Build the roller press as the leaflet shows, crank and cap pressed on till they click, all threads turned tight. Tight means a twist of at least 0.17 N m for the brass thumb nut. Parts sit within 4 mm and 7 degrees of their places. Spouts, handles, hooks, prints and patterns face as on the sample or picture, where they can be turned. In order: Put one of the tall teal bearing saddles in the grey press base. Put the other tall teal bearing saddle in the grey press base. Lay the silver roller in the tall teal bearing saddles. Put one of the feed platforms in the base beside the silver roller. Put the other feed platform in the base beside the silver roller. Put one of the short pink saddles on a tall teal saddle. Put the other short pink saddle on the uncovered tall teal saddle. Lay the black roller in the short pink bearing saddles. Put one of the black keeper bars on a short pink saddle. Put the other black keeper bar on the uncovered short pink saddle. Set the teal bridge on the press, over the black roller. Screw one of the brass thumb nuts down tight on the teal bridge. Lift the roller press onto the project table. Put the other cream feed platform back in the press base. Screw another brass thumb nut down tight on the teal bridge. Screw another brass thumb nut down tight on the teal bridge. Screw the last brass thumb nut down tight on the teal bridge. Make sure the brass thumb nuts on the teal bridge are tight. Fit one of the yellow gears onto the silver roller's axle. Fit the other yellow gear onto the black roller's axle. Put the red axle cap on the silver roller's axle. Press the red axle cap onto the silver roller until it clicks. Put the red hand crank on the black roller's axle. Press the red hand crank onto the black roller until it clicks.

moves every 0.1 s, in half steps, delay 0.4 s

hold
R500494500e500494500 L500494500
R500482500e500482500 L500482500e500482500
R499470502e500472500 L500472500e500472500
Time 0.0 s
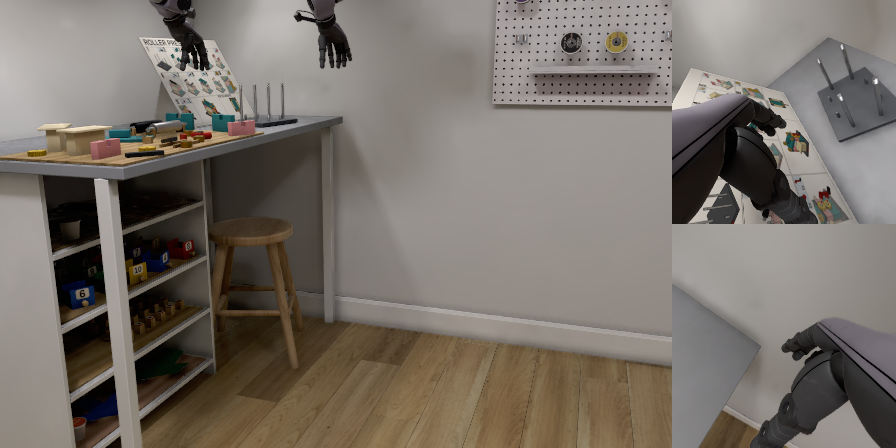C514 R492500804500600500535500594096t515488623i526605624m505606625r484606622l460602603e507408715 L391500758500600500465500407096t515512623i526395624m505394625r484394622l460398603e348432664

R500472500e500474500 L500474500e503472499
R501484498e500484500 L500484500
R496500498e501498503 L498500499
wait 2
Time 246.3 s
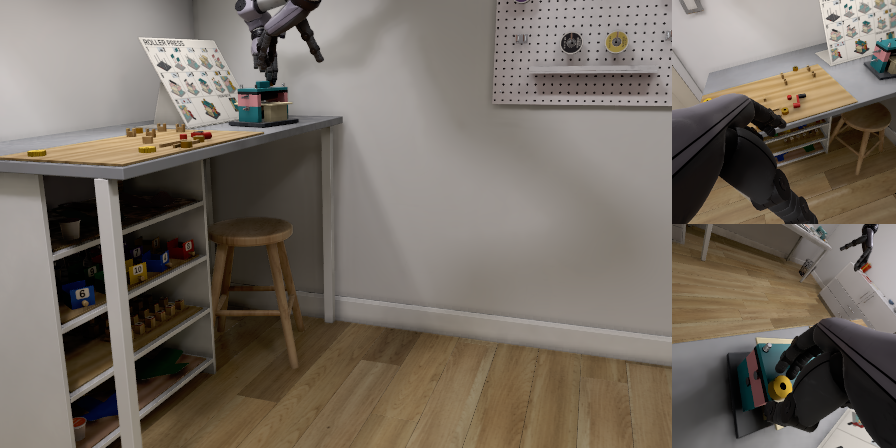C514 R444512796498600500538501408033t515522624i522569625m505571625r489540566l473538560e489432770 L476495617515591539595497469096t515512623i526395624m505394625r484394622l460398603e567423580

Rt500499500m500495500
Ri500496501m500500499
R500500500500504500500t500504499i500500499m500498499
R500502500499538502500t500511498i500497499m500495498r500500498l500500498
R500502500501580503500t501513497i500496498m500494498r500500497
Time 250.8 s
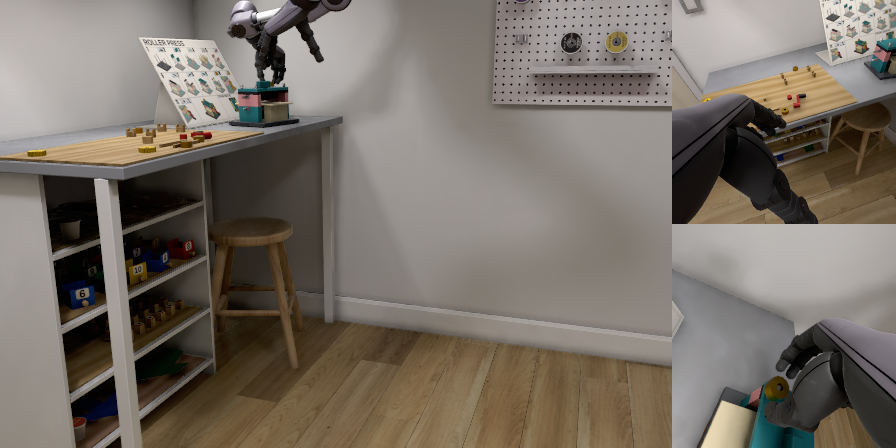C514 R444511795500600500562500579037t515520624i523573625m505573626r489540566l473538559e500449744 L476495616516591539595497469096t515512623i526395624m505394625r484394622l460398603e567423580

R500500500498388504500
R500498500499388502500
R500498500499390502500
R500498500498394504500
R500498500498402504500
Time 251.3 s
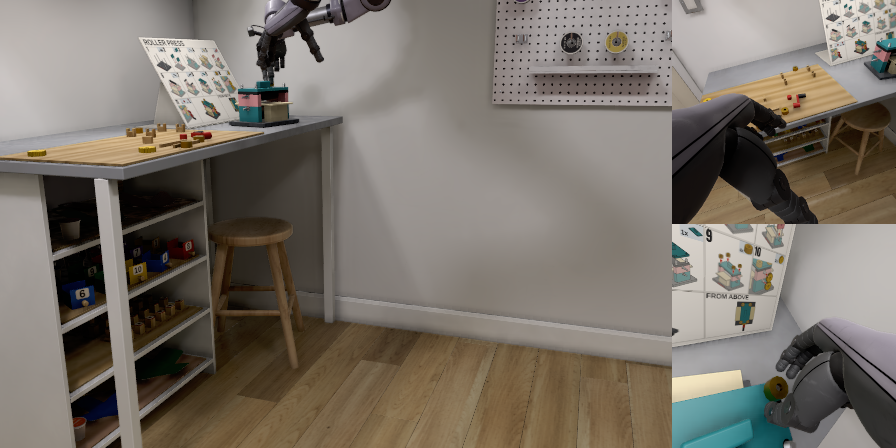C514 R444512795501600500465501594038t515520624i523573625m505573626r489540566l473537559e527449748 L476495616516591539595497469096t515512623i526395624m505394625r484394622l460398603e567423580

R500498500499408502500
R499500502497414501500
R501500503497418501500
R499496502499420502500
R498496499498418499500
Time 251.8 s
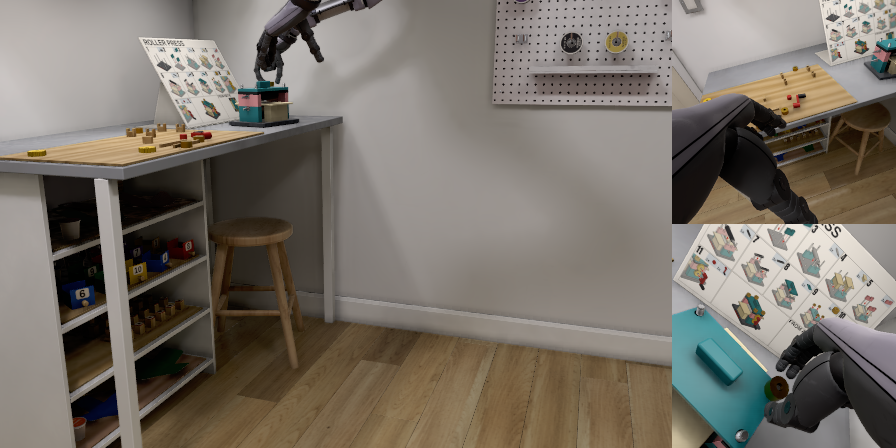C514 R444512795501600500403501525038t515520624i523573625m505573626r489540566l473537559e541436766 L476495616516591539595497469096t515512623i526395624m505394625r484394622l460398603e567423580

R498498499498408499500
R498498499497396501500
R498496499497390501500
R496496498498388499500i500501500
R499498497499388497500
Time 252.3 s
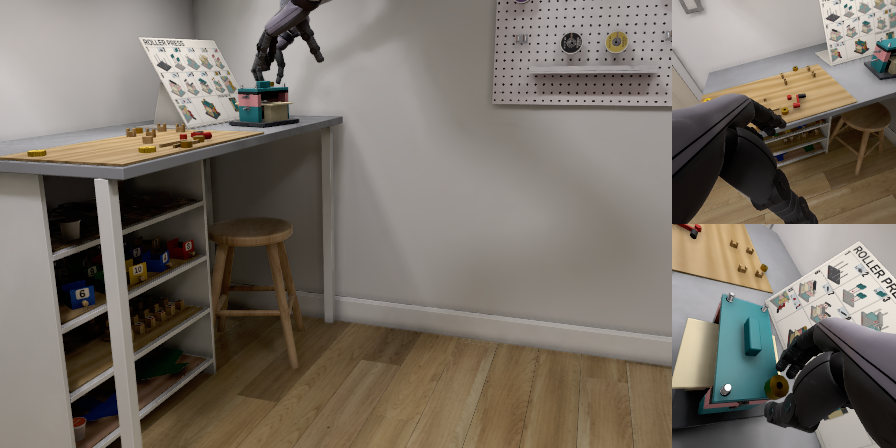C514 R444512796501600501413501451038t515520624i523573625m505573626r489540566l473537559e532427780 L476495616516591539595497469096t515512623i526395624m505394625r484394622l460398603e567423580

R499498497499388497500m500499500
R499502497499388497500t500504500i500497500m500495500
R499508497500388496500t500505500i500496500m500494500
R498506495500416496500t500505500i500496500m500494499
R498500495500460496500t500504500i500496500m500494499
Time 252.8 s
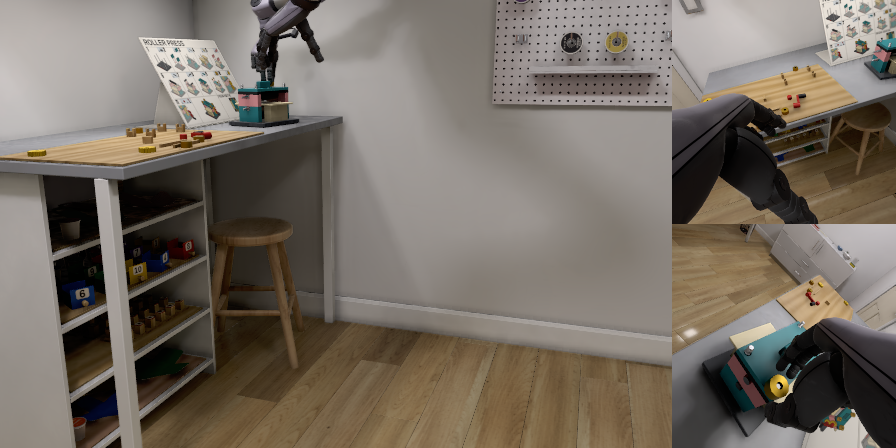C514 R444512796499600501495501400038t515520624i523574625m505573626r489540566l473537559e503432775 L476495616515591539595497469096t515512623i526395624m505394625r484394622l460398603e567423580

Rt500504500i500496500m500495500
R500500500t500504500i500496500m500496500
R498500499500500500500t500501500i500496500m500501500
Rt500499500i500496500m500501500
Rt500503499i500499500m500498499
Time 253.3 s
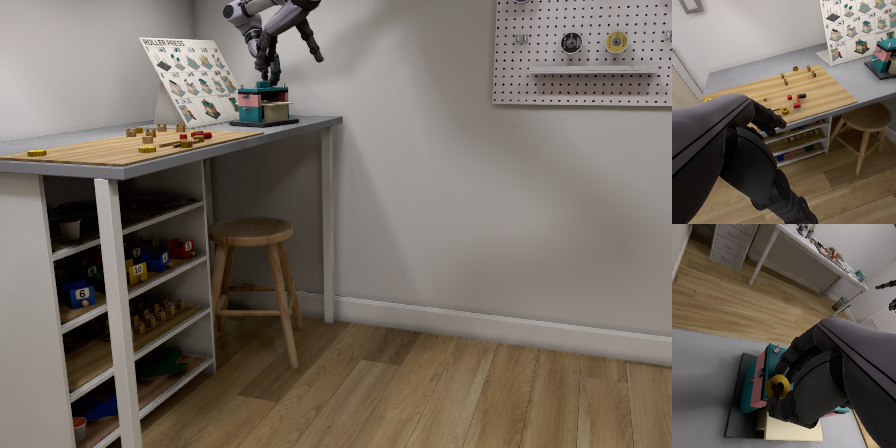C514 R444513795500600500560500420025t515526624i522568625m505564625r489540566l473537559e479431764 L476495616516591539595497469096t515512623i526395624m505394625r484394622l460398603e567423580

R500502500500528500500t501509498i500498499m500495499r500500498l500500499
R500502500500572500500t501508498r500500497l500500497
R502502501502600501500i500497499r500500497
R504502500500610500500t501508498i500495499m500496498r500500497l500500497
R504500500499612502500t501509498i500494499m500495498r500500497l500500498
R503500499499612502500t502511498m500494498r500500497l500500498
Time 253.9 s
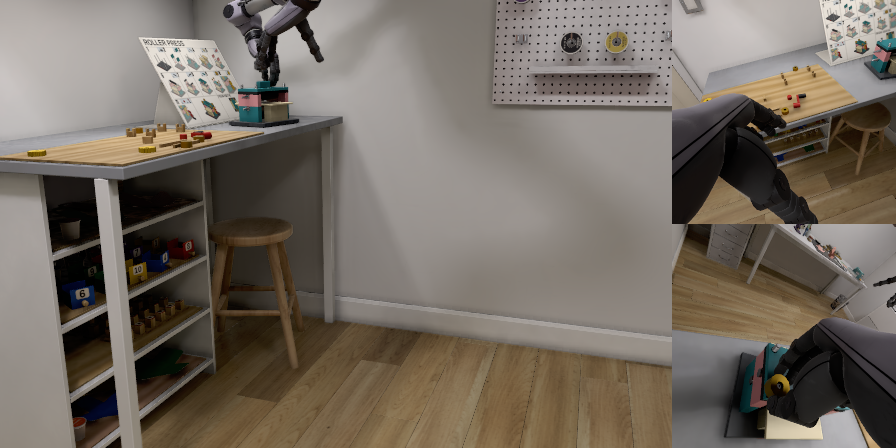C514 R444513795500600500553500415021t515528624i522565625m505563625r489540565l473537559e480431765 L476495616516591539595497469096t515512623i526395624m505394625r484394622l460398603e567423580

R503500499498612504500t502513497i499494498r500501497l500500498
R503502499498614504500t503514496i499493498m500493497r500501497l500501498
R503502499499604502500t503515496m500493497l500501498
R504500497499592502500r500501498l500501498
R504500497499586502500
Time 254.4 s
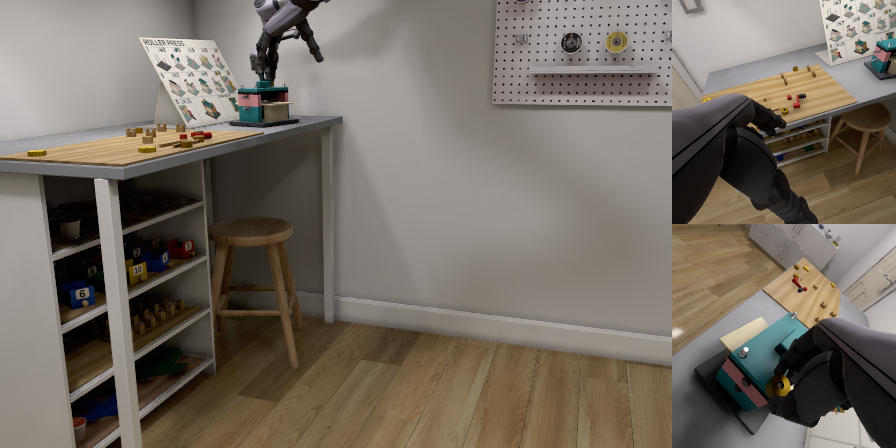C514 R444513795501600502460502408020t514529624i522565625m505562625r489540560l473537555e510432777 L476495616516591539595497469096t515512623i526395624m505394625r484394622l460398603e567423580

R502502496499584502500
R500500496501584503500i499492498r500501499l500501499
R500500496501584503500
R500500496501586503500
R500500496502592501500
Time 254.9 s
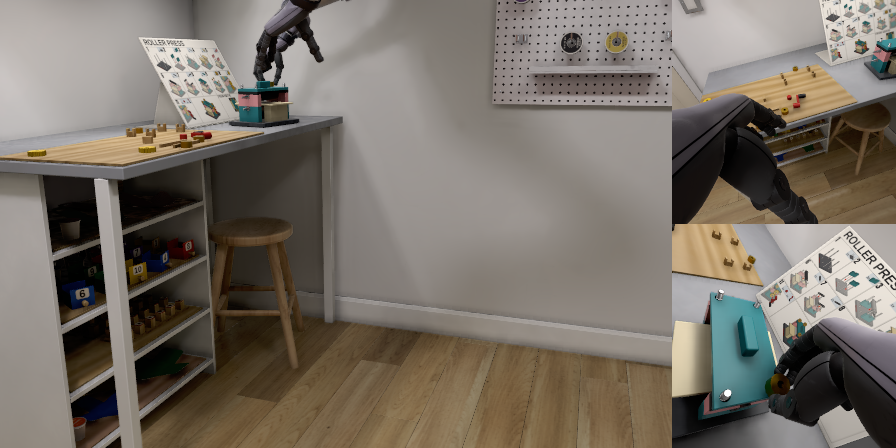C514 R444513796502600500403502476019t514530624i522565625m505562625r488542556l473539552e535429777 L476495617516591539595497469096t515512623i526395624m505394625r484394622l460398603e567423580

R497500496502600501500
R497500496502608501500
R496500498503612499500
R496500498503610499500
R496500498503612499500
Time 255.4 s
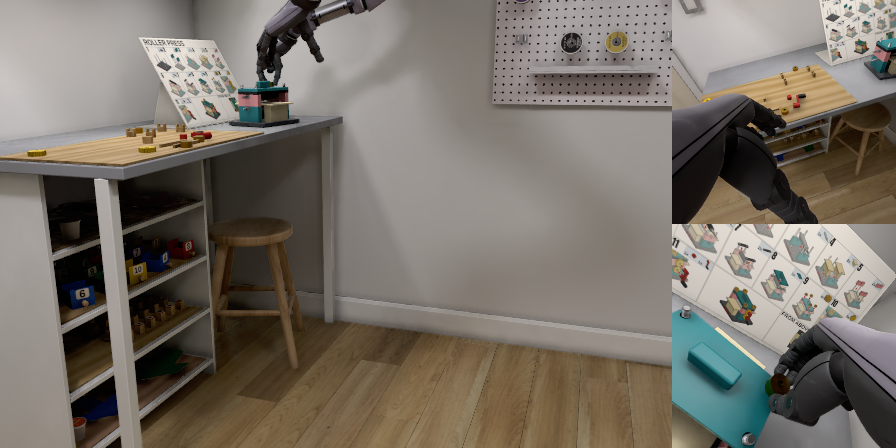C514 R444513795501600499415501552019t514530624i522565625m505562625r488543555l472539551e540440762 L476495617516591539595497469096t515512623i526395624m505394625r484394622l460398603e567423580

R496500498501612498500
R496498500501612498500t504514496l500501500
R497498501501612498500t504512497i499493498
R497498501501614498500t502505499i500497499m500497499
R497498501501608498500t499500500i500501500m500501500l500499500
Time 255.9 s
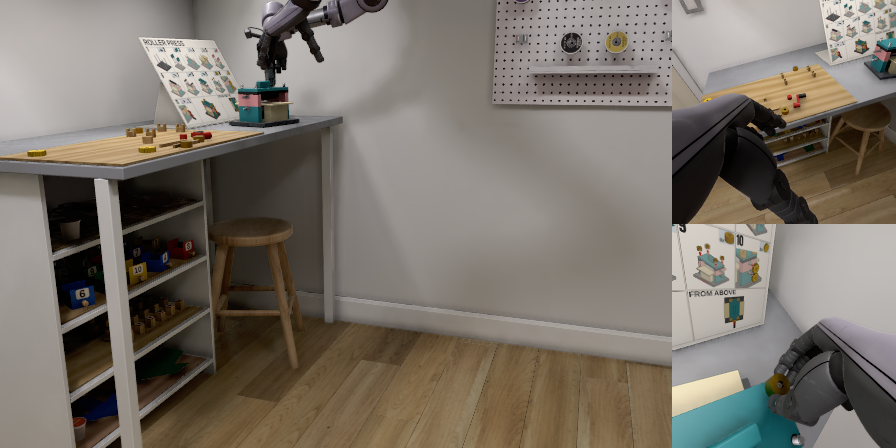C514 R444513795499600499498501600019t514530624i522565625m505562625r488543555l472539551e522451745 L476495616516591539595497469096t515512623i526395624m505394625r484394622l460398603e567423580

R497498501501574498500t499500500
R497498501499532497500t500500499i500501500m500501500
Rt501499500i500501500
Rt501498500i500502500m500502500
Rt501494500i501506500m500507499r500499502l500499502
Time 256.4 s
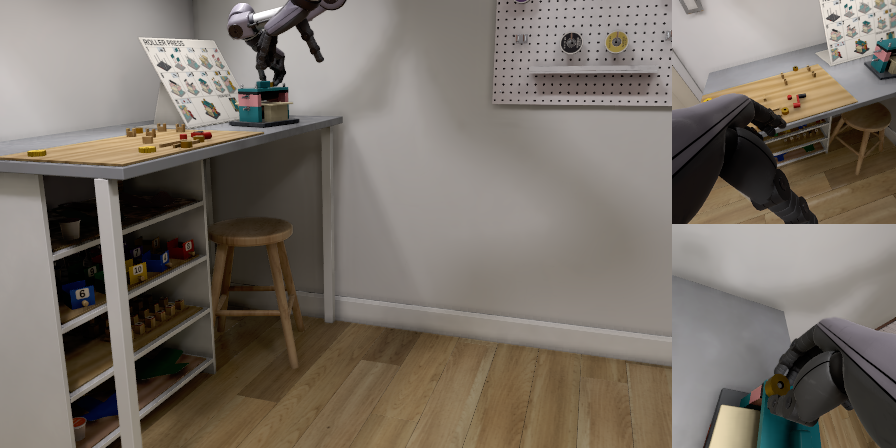C514 R444513795499600500584501554021t514528624i522565625m505563625r488543555l472540551e494448745 L476495616515591539595497469096t515512623i526395624m505394625r484394622l460398603e567423580

Rt501493500i501507500m500510500r500498506l500499504
Ri500504500m500507500r500497507l500498505
Rt500498500r500498506l500499505
R500498500500492500500r500499504l500500504
R500494500502454501500r500500503l500500503
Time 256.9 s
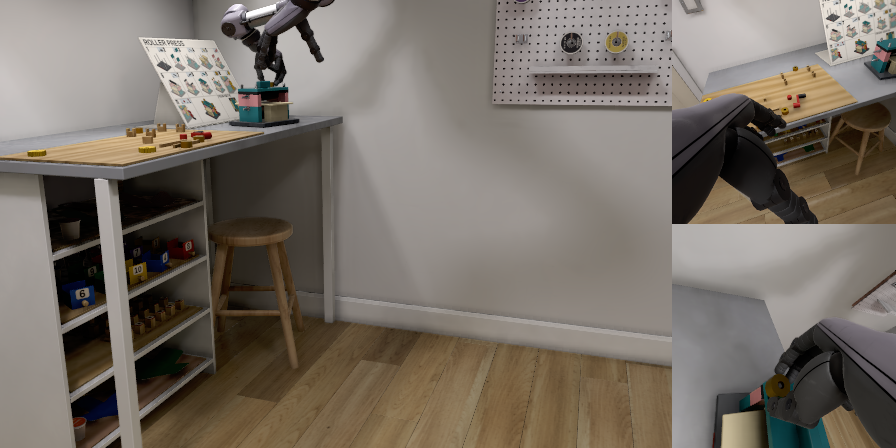C514 R444513795500600500591500541028t514525624i522569625m505567625r488543556l473539551e490446746 L476495616516591539595497469096t515512623i526395624m505394625r484394622l460398603e567423580

R502490501502414501500
R503494499500396500500
R500498500500388500500
R500500500500388500500
R503500499502390501500
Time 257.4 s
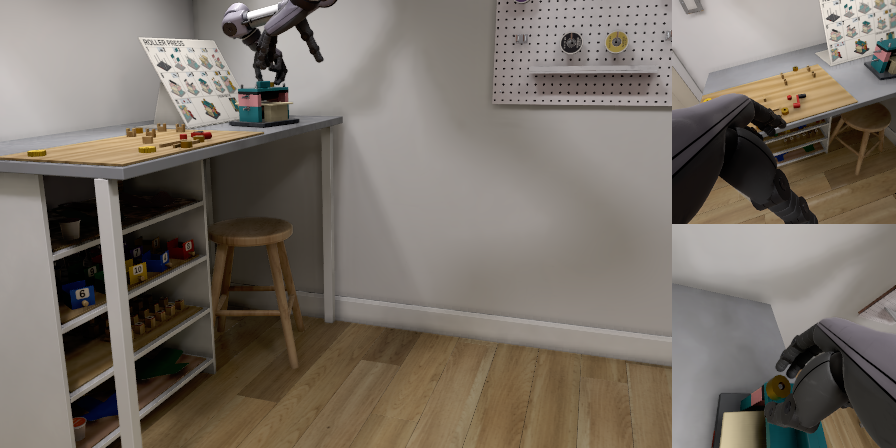C514 R444512795500600500584500554038t515520624i523573625m505574625r489540565l473538558e494447745 L476495617516591539595497469096t515512623i526395624m505394625r484394622l460398603e567423580

R500500500502386501500
R501500498499388502500
R500500500499388502500
R502500501499388502500
R500498500497396501500
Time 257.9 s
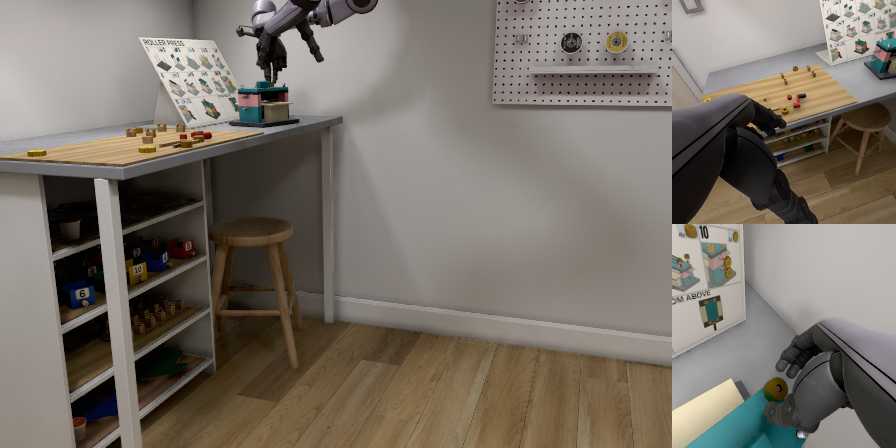C514 R444511795501600500501500600038t515520624i523573625m505574625r489540566l473537559e521451745 L476495616516591539595497469096t515512623i526395624m505394625r484394622l460398603e567423580

R500498500497398501500
R499498502499406502500
R501498503499414502500
R499500502498416499500
R499498502498420499500
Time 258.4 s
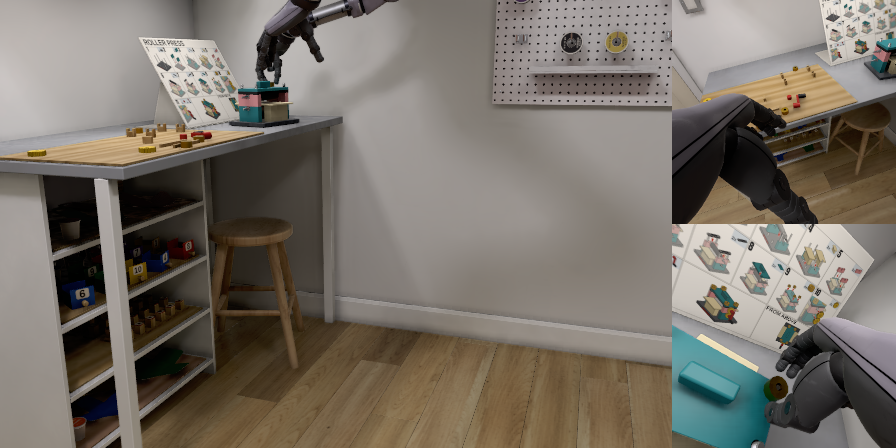C514 R444512795501600501416501554038t515520624i523573625m505574625r489540566l473537559e540440761 L476495616516591539595497469096t515512623i526395624m505394625r484394622l460398603e567423580

R498498499498420499500
R500498500498414499500
R498498499497400501500
R498496499496392500500
R496496498496390498500
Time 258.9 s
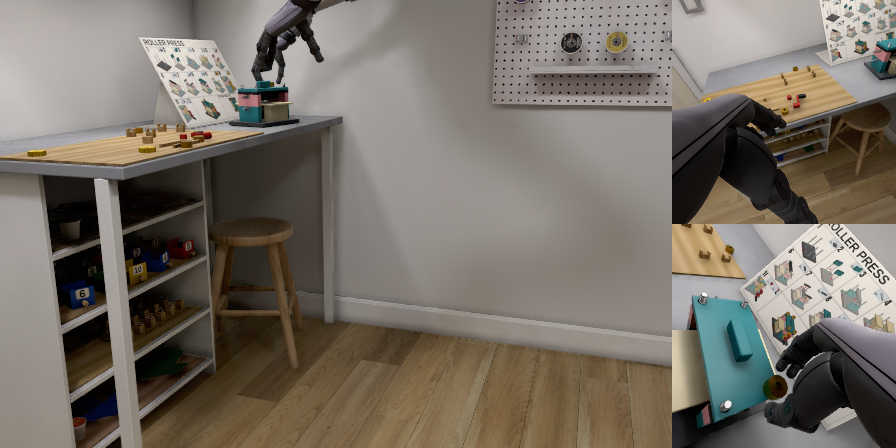C514 R444512796501600502403501476038t515520624i523573625m505574625r489540566l473537559e536428778 L476495616516591539595497469096t515512623i526395624m505394625r484394622l460398603e567423580

R497498496499388497500
R499498497499388497500
R499500497499388497500t500503500i500497500m500498500
R499506497500388496500t500505500i500495500m500495500
R498508495500404496500i500495500
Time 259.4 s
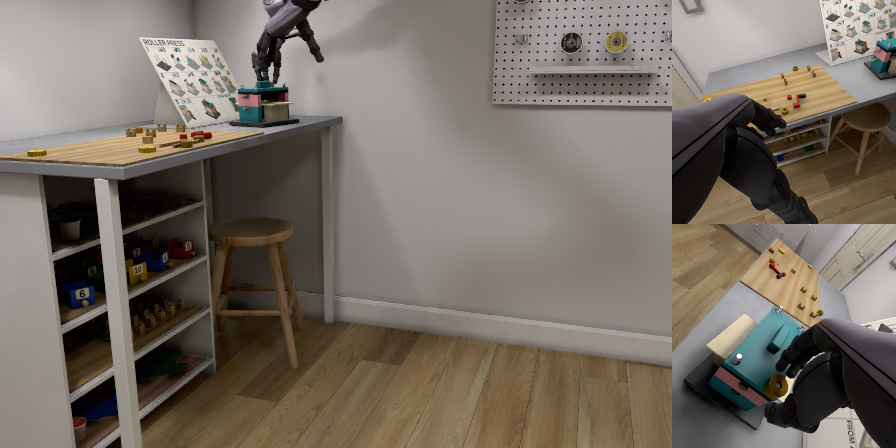C514 R444512796499600501459501409038t515520624i523573625m505574625r489540566l473537559e513431778 L476495617516591539595497469096t515512623i526395624m505394625r484394622l460398603e567423580

R498502495500446496500t500504500i500495500m500495500
Rt500504500i500495500m500495500
R502500501501498498500i500495500m500495500
Rt500504500i500499500m500495500
Rt500499500m500495500
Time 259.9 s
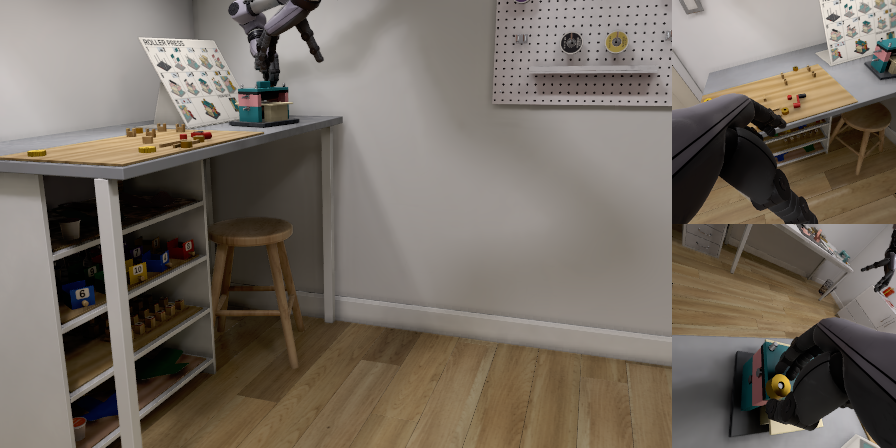C514 R444513795498600500553501415030t515524624i522569625m505570625r489540566l473537559e481432765 L476495616515591539595497469096t515512623i526395624m505394625r484394622l460398603e567423580

Rt500502499i500497499m500499499
R498500499500518500500t501507498i499494498m500498498r500500499l500500499
R498502499500560500500t501512497i499492498m500496498r500500497l500500497
R500502500500594500500
R502500501500608500500t501512497i499492498r500500497l500500497
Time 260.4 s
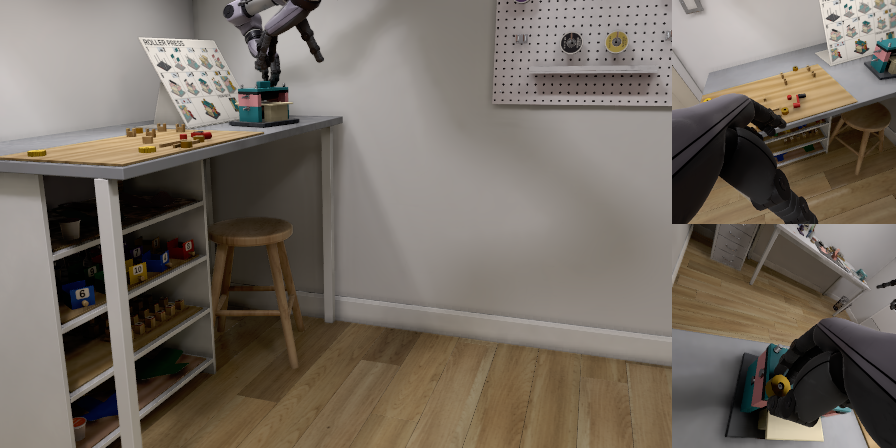C514 R444513795500600500559500419022t515527624i522566626m505563626r489540566l473537559e479432764 L476495616516591539595497469096t515512623i526395624m505394625r484394622l460398603e567423580

R502500501499614502500t502513497i499491498m500496499r500500497l500500498
R502500501499612502500t503514496i499490497m500495498l500500498
R503500499499612502500r500500497l500501498
R501500498499612502500l500501498
R503500499498610504500r500501497l500501498
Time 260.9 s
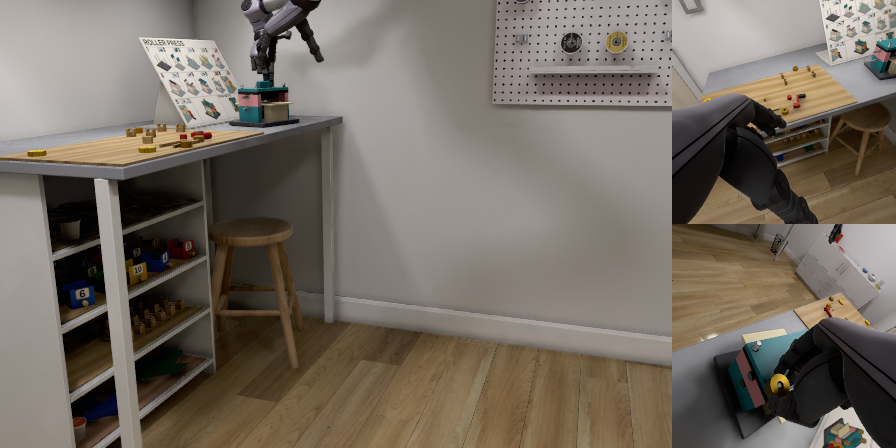C514 R444513795501600501495501400019t514529624i522564625m505562624r489540562l473537556e494433772 L476495616516591539595497469096t515512623i526395624m505394625r484394622l460398603e567423580

R501500498500598504500
R501500498501588503500
R502500496501582503500r500501499l500501499
R500500496501582503500
R499500497501584503500
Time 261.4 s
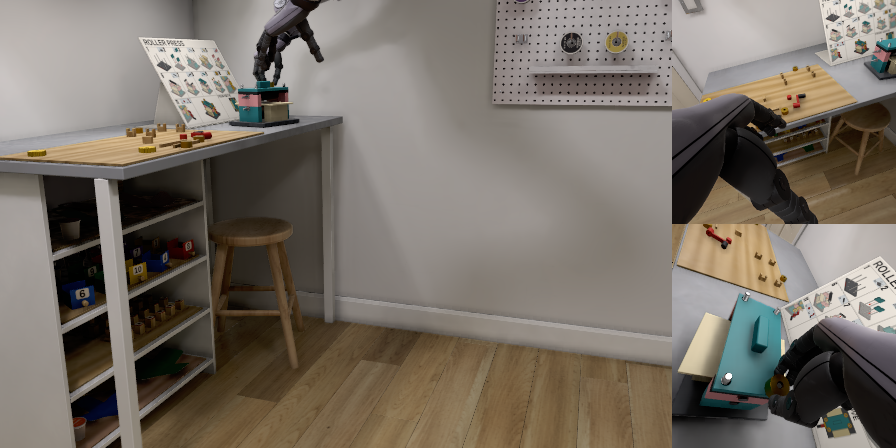C514 R444513796502600500413501451019t514529624i522564625m505562624r488541557l473539552e527429780 L476495617516591539595497469096t515512623i526395624m505394625r484394622l460398603e567423580

R499500497501588503500t504514496r500501499l500501499
R497500496502592501500
R497500496502598501500
R497500496502606501500
R497500496502610501500
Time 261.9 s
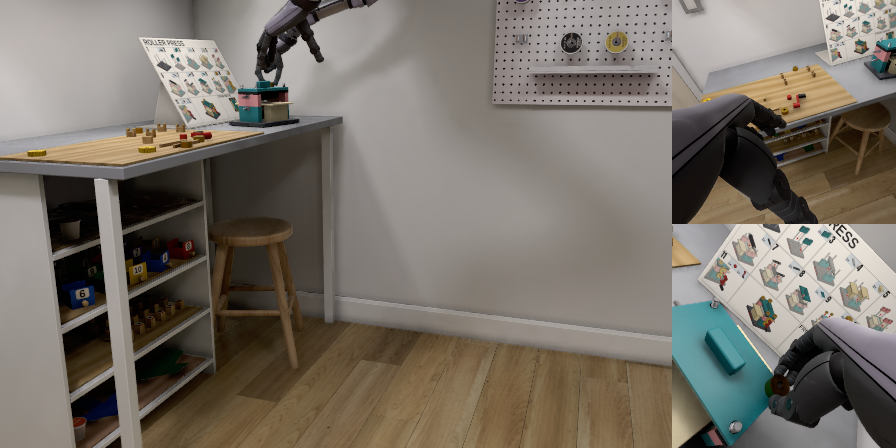C514 R444513796501600499403501526019t514529624i522564625m505562624r488542556l472540551e540435769 L476495617516591539595497469096t515512623i526395624m505394625r484394622l460398603e567423580

R496500498503614499500
R496498498503610499500
R496498498501612498500
R496498498501612498500
R498498499501612498500i499491498m500497499
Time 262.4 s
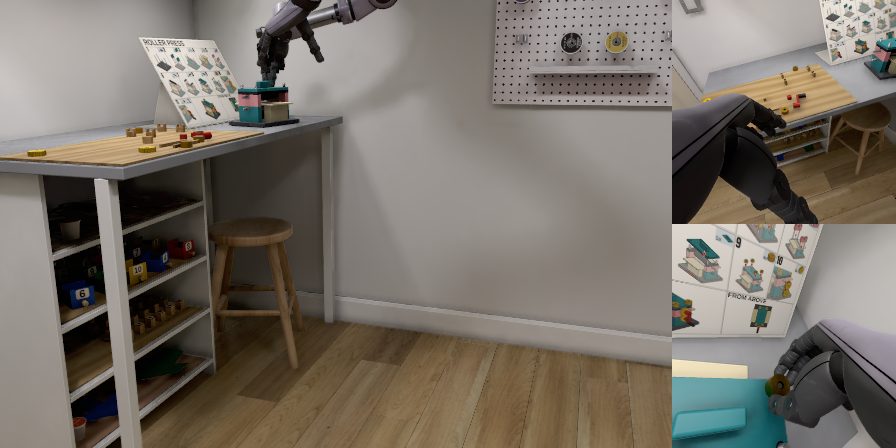C514 R444513795500600499465501594019t514529624i522564625m505562624r488543555l472540550e532447751 L476495616516591539595497469096t515512623i526395624m505394625r484394622l460398603e567423580

R498498499501612498500t502507499i500496499m500498500
R497498501501614498500t501500500i500500499m500499500
R499498502499584497500t501499500i500501500m500500499
R501498498499538497500t501499500m500500499
Ri500501500m500500499
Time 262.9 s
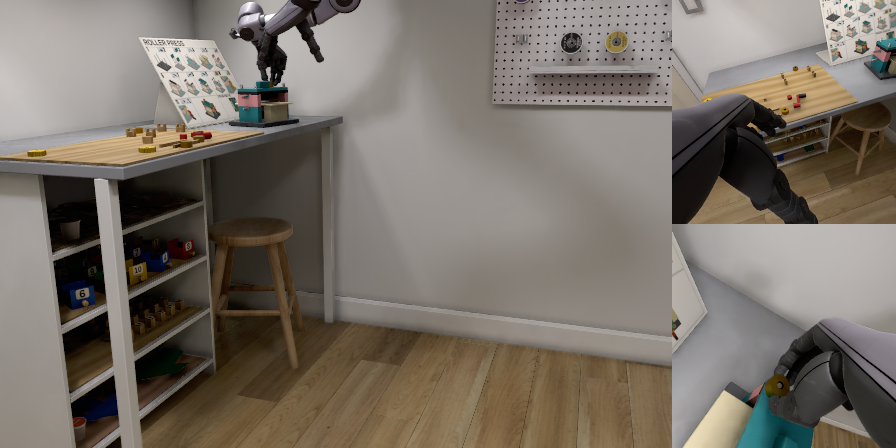C514 R444513795499600500561501579019t513529624i522564625m505562624r488543555l472540550e506451743 L476495616515591539595497469096t515512623i526395624m505394625r484394622l460398603e567423580

R500500500501502498500t500499500i500501500m500501500
Rt500495500i501505500m500506500r500500501l500500501
Rt501492500i501507500m500508501r500499505l500499504
Rt501495500m500507501r500499506l501497505
Rr500499505l501498506
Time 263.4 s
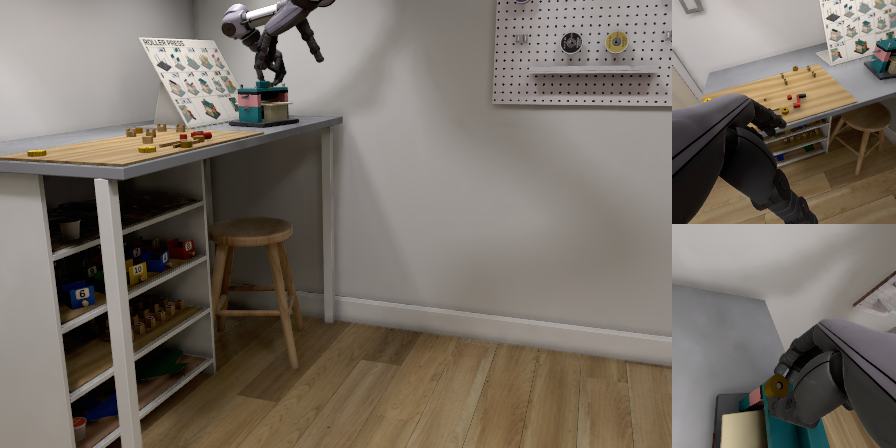C514 R444513795500600500591500541023t514527624i522566625m505564624r488543555l472540550e491446746 L476495616516591539595497469096t515512623i526395624m505394625r484394622l460398603e567423580

R500498500500498500500m500502500r500499505
R500494500498464499500r500499504l500500503
R502490501498420499500r500499503l500500502
R504494500500396500500
R503498499499390502500r500500501
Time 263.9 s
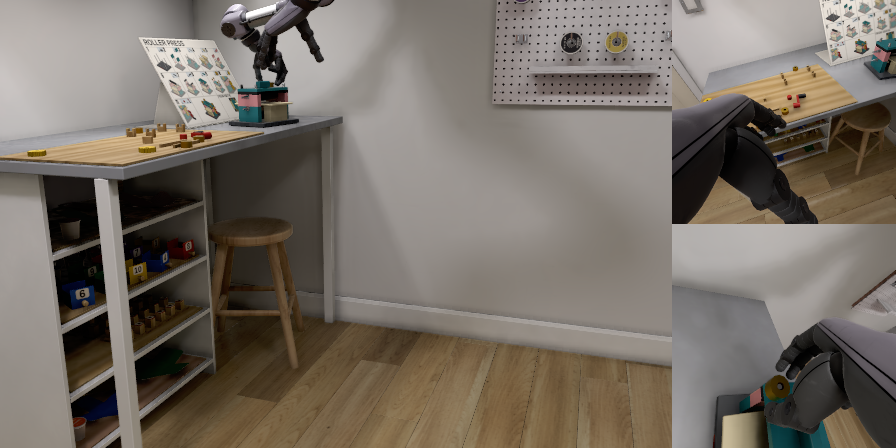C514 R444513795500600500591500541037t515520624i523573625m505572625r488541562l473538557e490446746 L476495616516591539595497469096t515512623i526395624m505394625r484394622l460398603e567423580

R500500500499388502500
R500500500500390500500
R500500500502388501500
R500500500499390502500
R500500500498386504500
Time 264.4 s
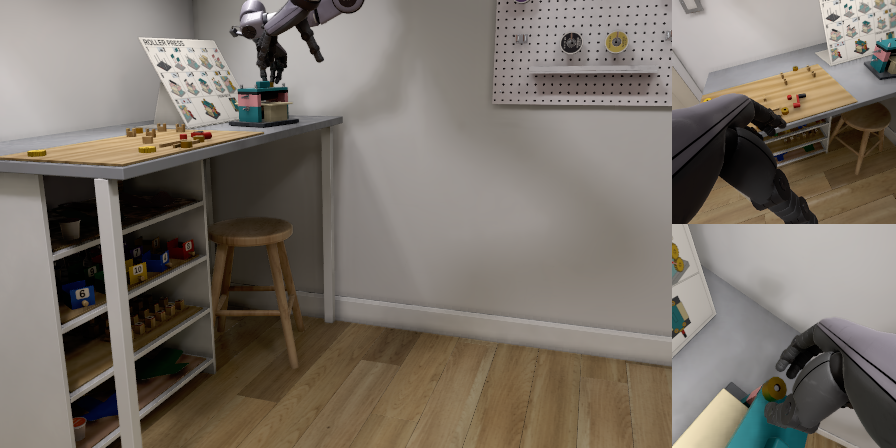C514 R444511795501600499535501594038t515520624i523573625m505573625r489540566l473538559e508451743 L476495616516591539595497469096t515512623i526395624m505394625r484394622l460398603e567423580

R500498500498388504500
R500498500499394502500
R499498502497402501500
R499498502496406503500
R501498503496412503500
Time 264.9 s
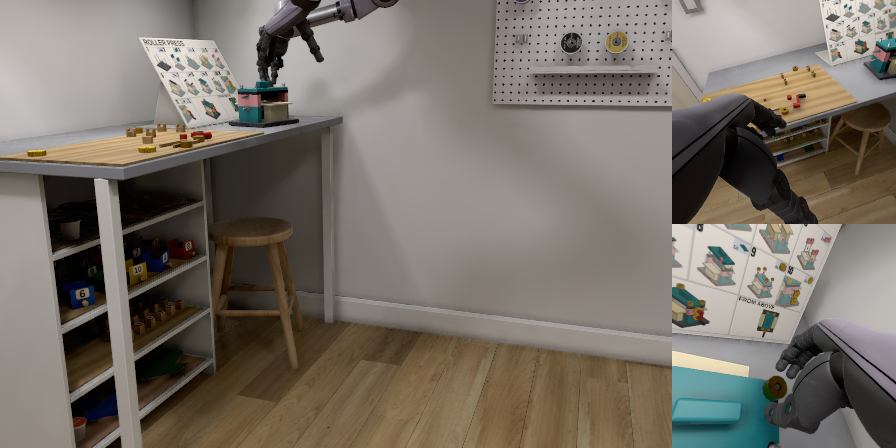C514 R444512795501600500437501578038t515520624i523573625m505573625r489540566l473538559e534446753 L476495616516591539595497469096t515512623i526395624m505394625r484394622l460398603e567423580

R501500503497416501500
R499498502500418500500
R497498501498418499500
R498498499497414501500
R497496501497404501500
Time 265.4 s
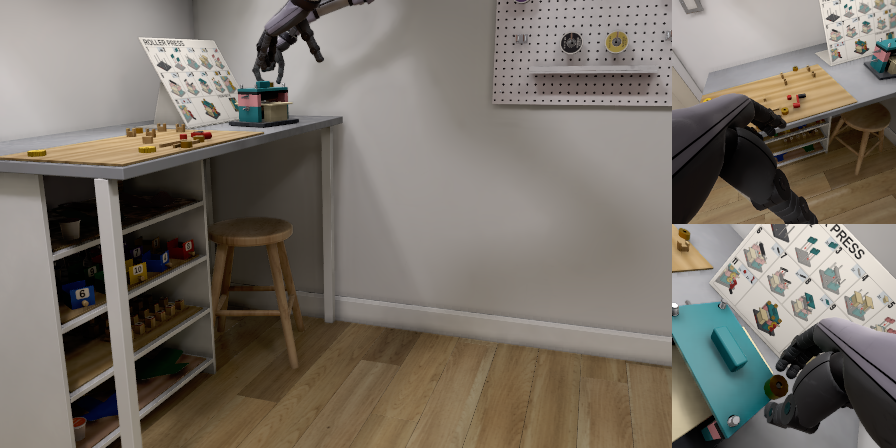C514 R444512795501600500400501502038t515520624i523573625m505573625r489540566l473538559e540433772 L476495616516591539595497469096t515512623i526395624m505394625r484394622l460398603e567423580

R500498500496394500500
R496498498496390498500
R496496498498388499500
R499498497498388499500
R501500498499388497500t500502500i500498500m500498500
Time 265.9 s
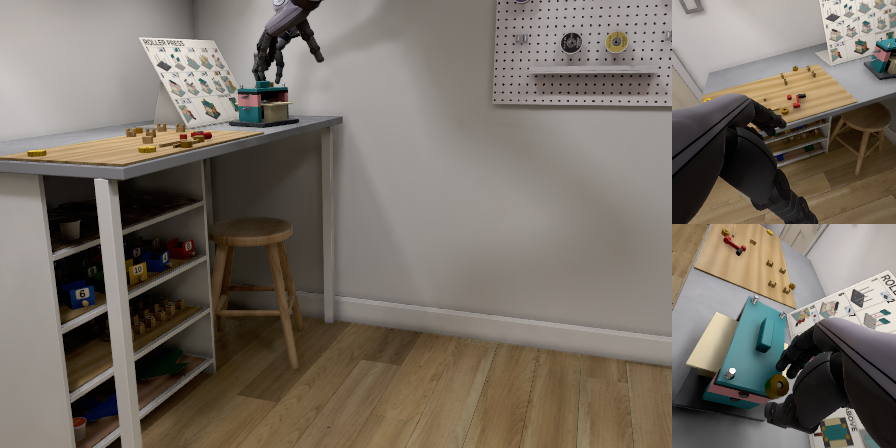C514 R444512796500600502430501428038t515520624i523573625m505573625r489540566l473538559e526428781 L476495617516591539595497469096t515512623i526395624m505394625r484394622l460398603e567423580

R497504496500388496500t500505500i500495500m500495500
R497506496500398496500
R498502495500440496500t500504500i500495500m500495500
R501500498500478496500t500503500i500495500m500495500
Rt500503500i500495500m500495500
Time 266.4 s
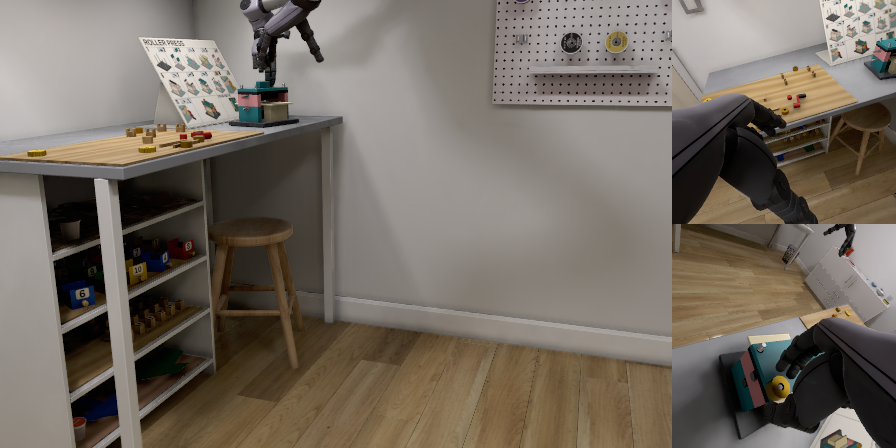C514 R444512796498600500525501403036t515521624i523572625m505572625r489540566l473538559e493432772 L476495617515591539595497469096t515512623i526395624m505394625r484394622l460398603e567423580

Rt500504500i500495500m500495500
Rt500504500i500499500m500499500
Rt501503499i500498499m500499499
R500500500500510500500t501511497i500494498m500495498r500500498l500500499
R501502498502550501500t502523492i499488496m500488495r500500497l500500497
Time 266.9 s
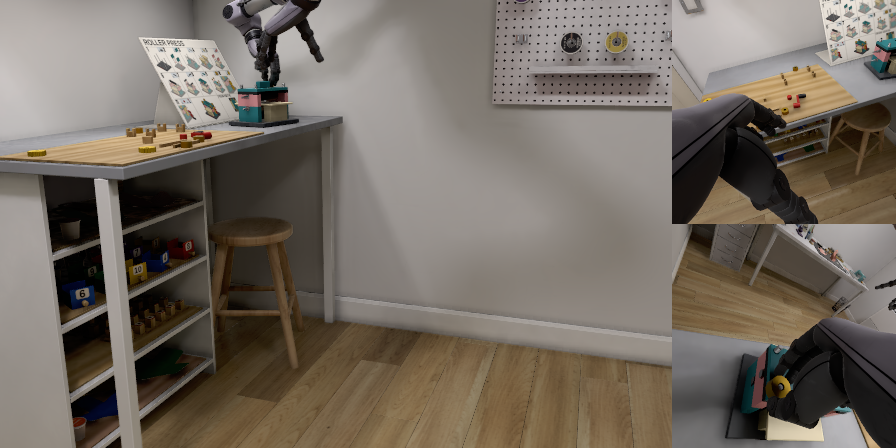C514 R444513795500600499559499419023t515527624i522565626m505564625r489540566l473538559e478431764 L476495616516591539595497469096t515512623i526395624m505394625r484394622l460398603e567423580

R500502500501588503500t504535485i499482493m500483492r500500497
R500502500501606503500t506536484i498481493m500483492r500500497l500500498
R500500500499604502500r500500497l500500498
R498500499497576501500t509535484r500500497l500500498
R500500500497552501500t511535484r500500497l500500498
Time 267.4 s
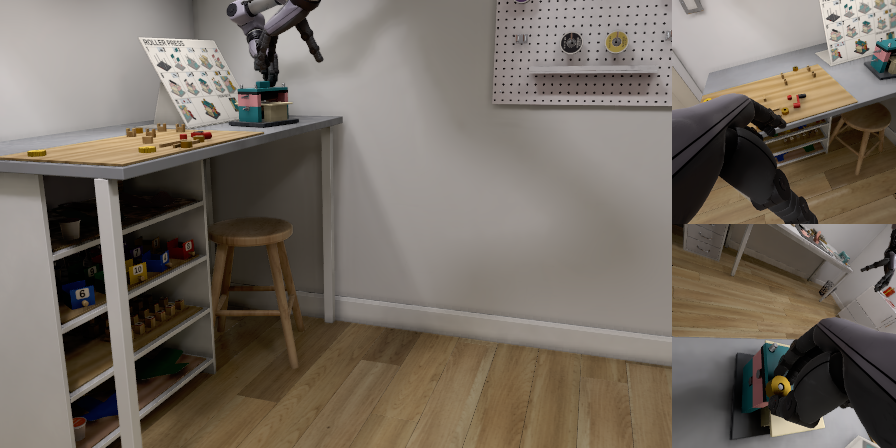C514 R444513795500600501539501408019t513529624i522563625m505563625r489540564l473538557e481431766 L476495616516591539595497469096t515512623i526395624m505394625r484394622l460398603e567423580

R500500500499540502500t514535484r500501497l500501498
R500500500501538503500
R500500500501538503500r500501498l500501498
R500500500499536502500
R499500502500536500500
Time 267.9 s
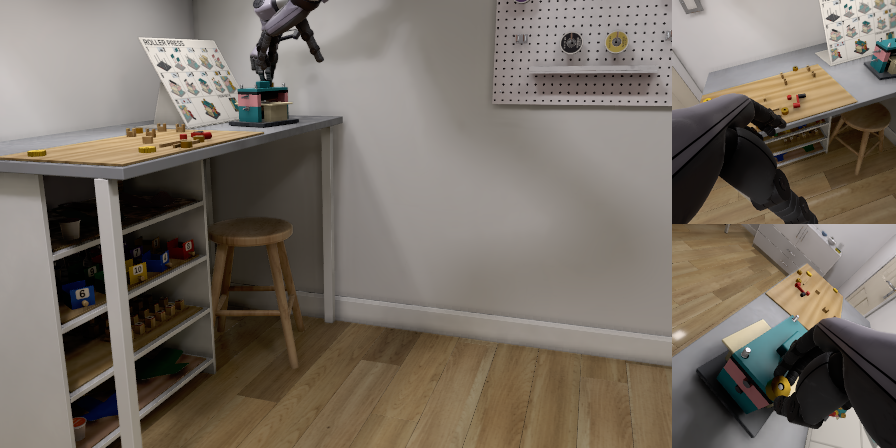C514 R444513795501600500470500405017t508530623i522562625m505562625r489541559l473538554e505432776 L476495616516591539595497469096t515512623i526395624m505394625r484394622l460398603e567423580

R499500502500538500500t512536483r500501499l500501499
R499500502502538501500
R500500500500496500500
hold
R497500501
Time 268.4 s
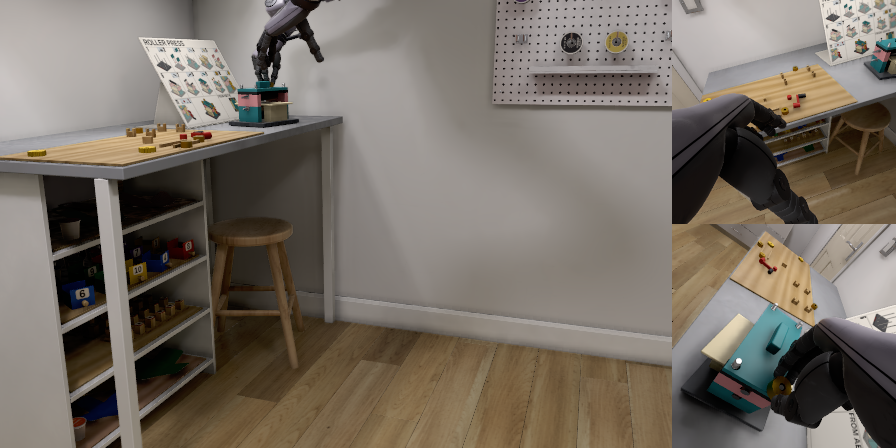C514 R444513795500600500440500420017t511530623i522562625m505563625r488542556l473539552e517430779 L476495616516591539595497469096t515512623i526395624m505394625r484394622l460398603e567423580

hold
hold
R500500500500512500500t511535483
R499498502502522501500
R499498502502524501500
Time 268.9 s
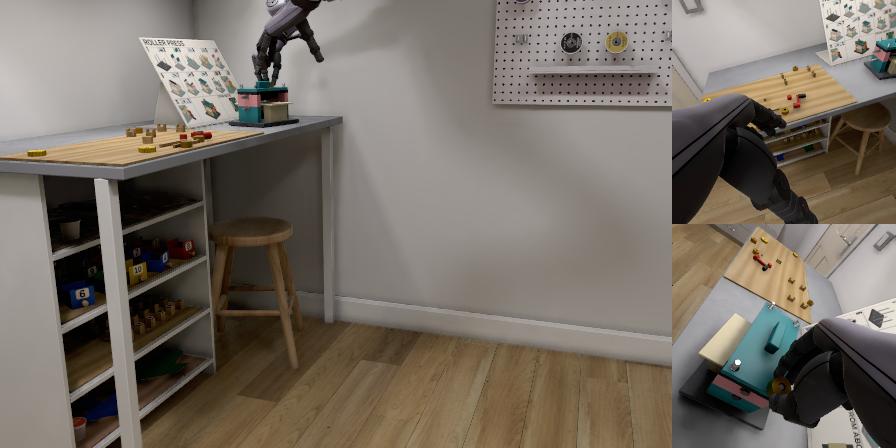C514 R444513795500600500439500421018t514530624i522562625m505563625r488543556l472540551e519430779 L476495616516591539595497469096t515512623i526395624m505394625r484394622l460398603e567423580

R499500502500524500500
R499500502500494500500
Rt501531485m500481490
Rt494517492i499487495m500483492
R504500502t495515493i499485494m500493498
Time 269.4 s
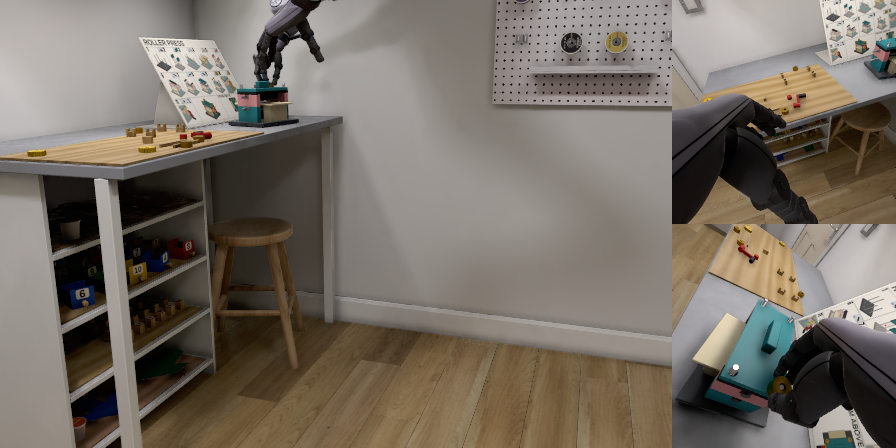C514 R444513795500600500429500430016t519531623i522561625m505563625r488543556l472540551e522429780 L476495616516591539595497469096t515512623i526395624m505394625r484394622l460398603e567423580

hold
Rm500499500
Rt497508496i499486494m500502501r500501498l500501498
Rt496500500i499491497m500505503
R500496500t495495502i499493499m500506504r500501498l500501498
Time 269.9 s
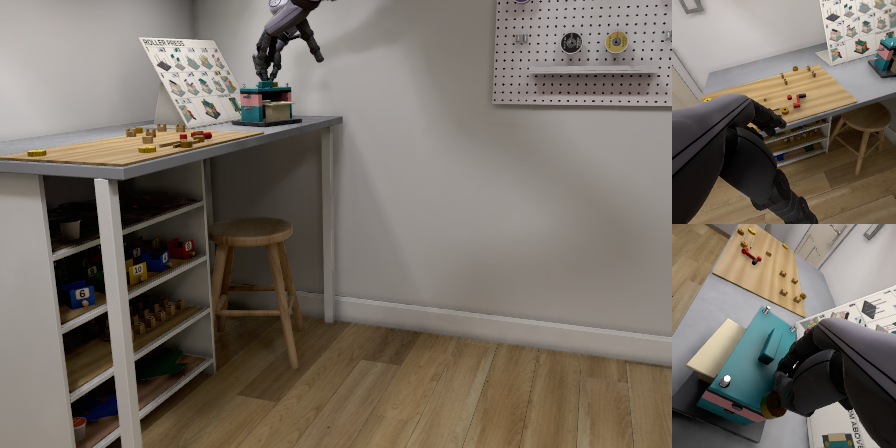C514 R444513795500600500432500427000t522552617i521558624m505545618r488543556l472540551e521429779 L476495616516591539595497469096t515512623i526395624m505394625r484394622l460398603e567423580

R500488500t495488505i500497501m500507505r500501498l500501498
R500480500t496488504i500500501m500506504r500500499l500500499
R501478503t497484504i501508501m500512503r500498504l500498504
R500480500t499481503i502516501m500517502r500497507l501497508
R500482500t499483501i502516500m500517500r500498509l501497510
R498486499t500489501m500511500
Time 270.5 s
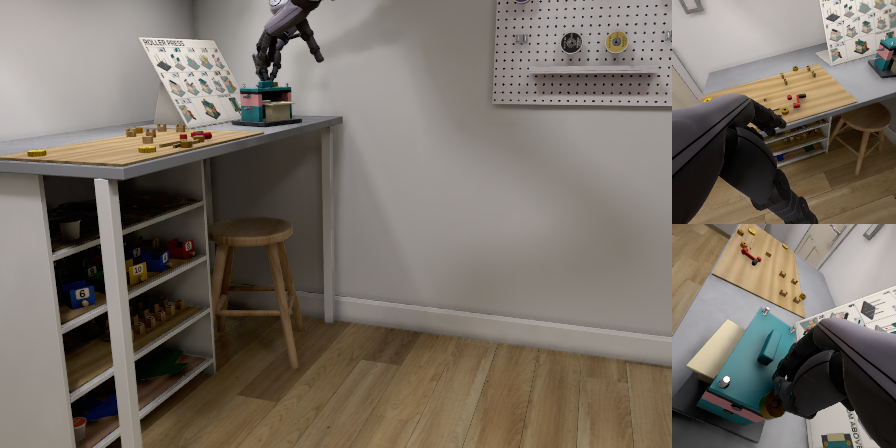C514 R444512795500600500432500427000t518545619i521556625m505551622r488544553l472541549e522429780 L476495616516591539595497469096t515512623i526395624m505394625r484394622l460398603e567423580

R500494500r500500506
hold
Rt500501500i500500499
Rt500501500
hold
